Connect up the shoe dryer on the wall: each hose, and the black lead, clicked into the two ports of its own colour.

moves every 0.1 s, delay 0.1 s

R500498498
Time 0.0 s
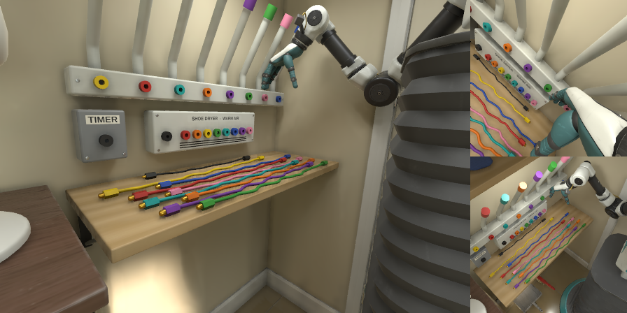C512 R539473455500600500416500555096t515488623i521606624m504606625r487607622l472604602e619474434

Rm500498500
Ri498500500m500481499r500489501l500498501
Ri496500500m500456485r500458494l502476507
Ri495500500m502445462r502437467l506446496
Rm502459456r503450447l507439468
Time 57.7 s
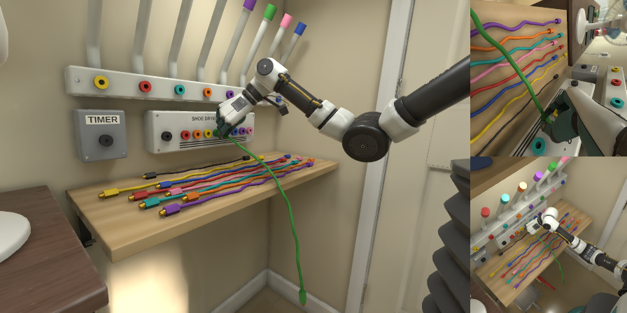C512 R492515433462569561434526429003t517535624i518561626m507546561r490543555l477542550e579508379

R501498499t501531485i504468483
Rt502534483i507465481
R502498500t503537480i508462478
R503499499
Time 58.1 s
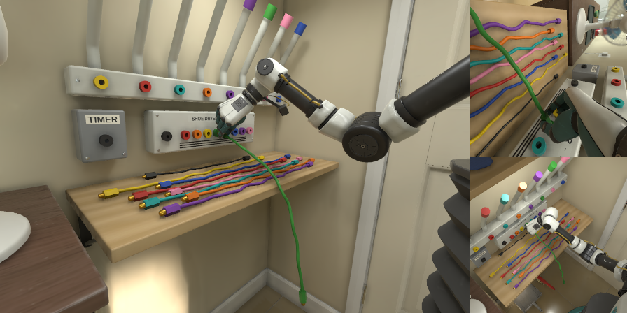C512 R492515433462569561435526429002t516535623i516560625m507545562r490543556l478542551e580508379

R502499500
R500498501t503534482i507464480
Rt502527488i506471486m500500499r500500499l500500499
Rt501524490i505473488
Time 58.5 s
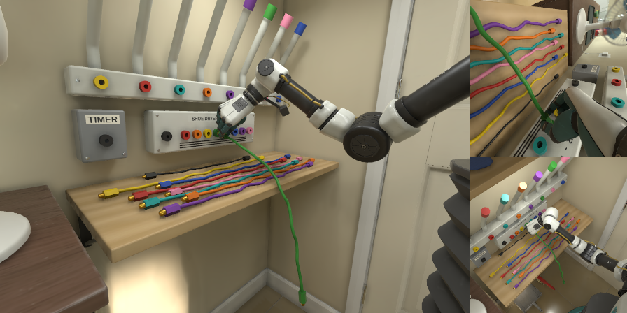C512 R492515433462569561435526429002t516535623i516561625m507545562r490543556l478542551e580508379

Rt502528487i506469485m499500500
Rt503532484i507466482l500500501
R500498499t504536481i508463479m500500501
R500499499t504537480i508462478
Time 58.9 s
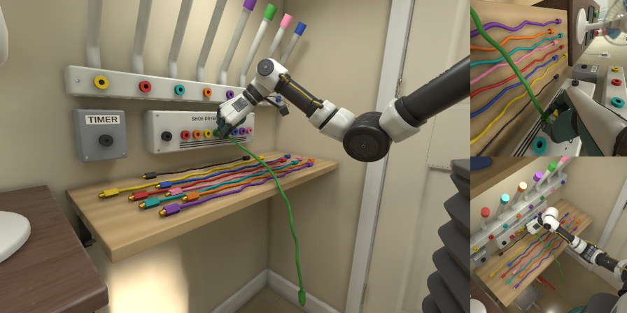C512 R492515433462569561435526429002t516535623i516560625m506545562r490543555l478542551e580508379

hold
R500499497
R500499497
R499500498t503534482i507464480
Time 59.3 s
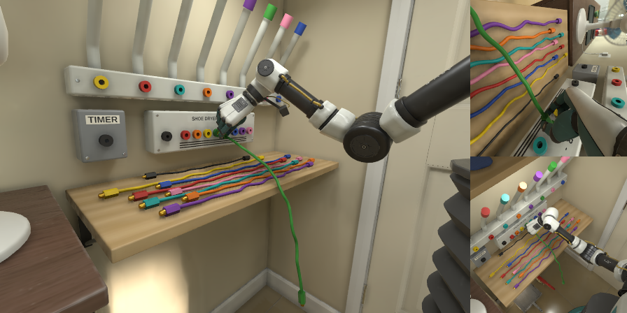C512 R492515433462569561434526429002t516535623i516560625m507545562r490543555l477542551e580508379

R498500499t502527488i506471486m500500499l501500499
R498499500t501520492i504478491
R498498499t501523491i504475490
Rt501527488i505472487m500500501
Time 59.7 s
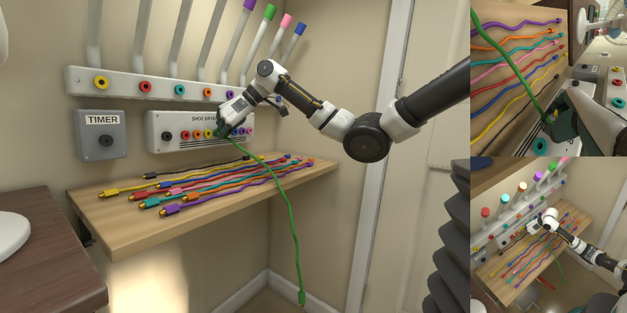C512 R492515433462569561434526429003t517534624i519560626m507545561r490543555l478542550e580508379

R498499499t501531486i503468484l500500501
Rt502535482i503466481
R499499501t503538479i506463478r500500501
R499498501
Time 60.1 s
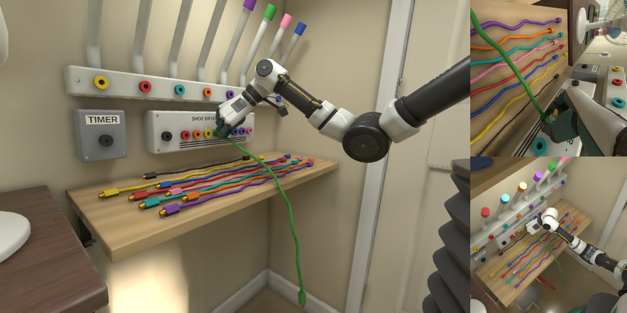C512 R492516433462569561434526429002t517535623i516560625m507545562r490543556l478542551e579508378

R498498502
Rt502537480
hold
hold
hold
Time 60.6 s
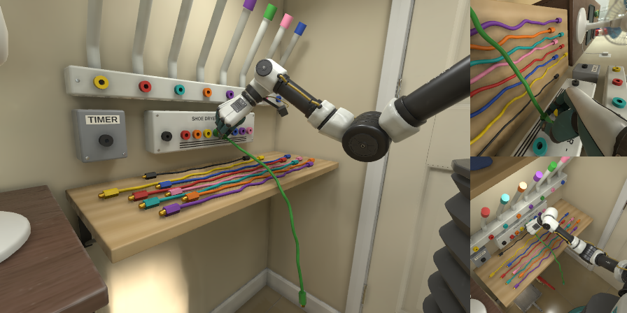C512 R491516433462569561435526429002t517535623i516560625m507545562r490543556l478542551e579507379

R498498501
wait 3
R499498500
hold
R499498501
R498498501500500501500
R499498500
R500498500
R501498500
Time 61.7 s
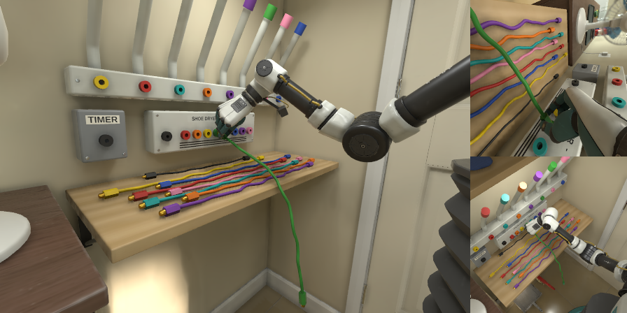C512 R491516433461569561434526429002t517535623i516560625m507545562r490543556l478542551e580508379

R500499498
R500498498
R500498498
R501497498
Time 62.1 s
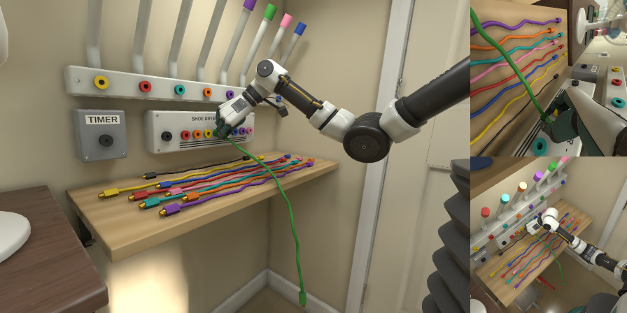C512 R492516433461569561434526429002t517535623i516560625m507545562r490543556l478542551e580508379

hold
R500497499
R499498500t501531485i506468483r500500499
Rt499523491i504475489m500500499r499501498l500500499
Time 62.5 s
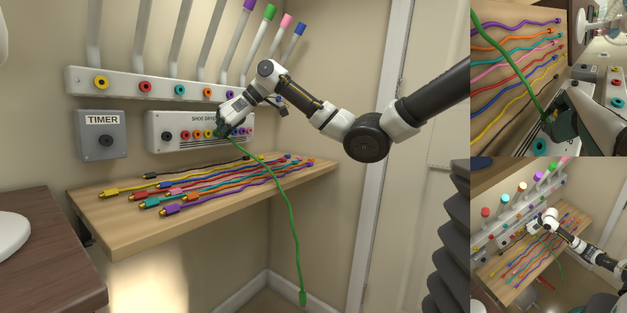C512 R492515433461569561434526429002t517535623i516560625m507545562r490543556l478542551e580508379

Rt499521492i504477490r499500499
R498497500t500525490i505473488
R499497500t501530486i506470485l501500500
R501497500t502533484i507467483m500500501r500500501
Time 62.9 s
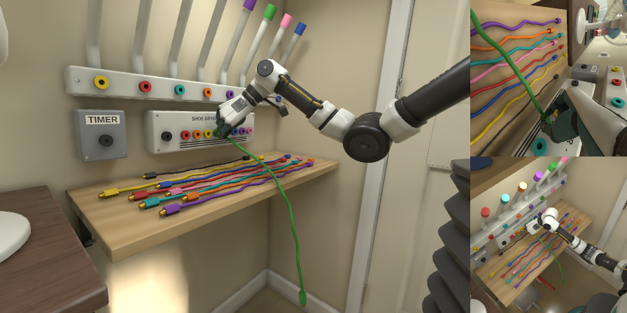C512 R491515433462569561434526429003t517534624i516560625m507545562r489543555l477542550e580508379

Rt502537481i508464479
R502498500t502538480i508462478
R503498500
R502499500
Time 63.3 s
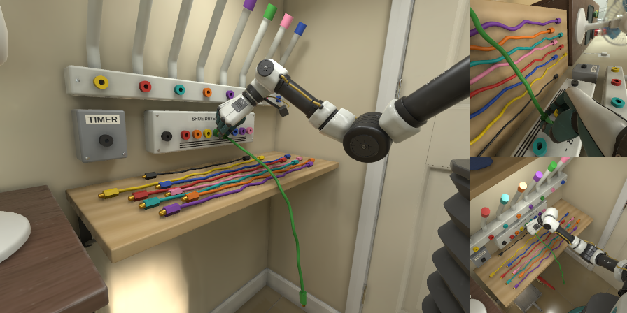C512 R492515433461569561434526429003t516535624i516560625m507545562r490543556l478542550e581508379

R501499501t503535482i507465480
R499498501t502528488i505471486m500500499r500500499
R499498500t502525489i505474488
Rt502529487i505470485
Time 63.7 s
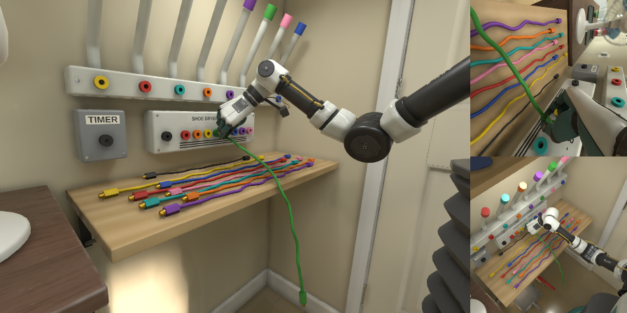C512 R492516433461569561434526429003t515535624i517560625m507545562r490543555l478542550e581508379

Rt503533484i506467482m500500501
R499499499t504536481i508464479
R500500498t504538480i507462478
hold
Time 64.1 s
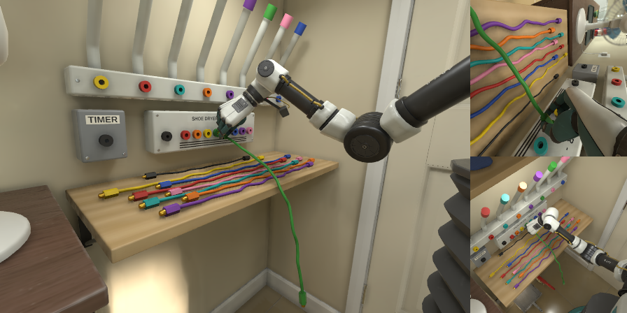C512 R492516433461569561434526429003t515535624i516560625m507545562r490543555l478542550e581508379

R500499497i508463478r500500501
R499500496
R498500497
hold
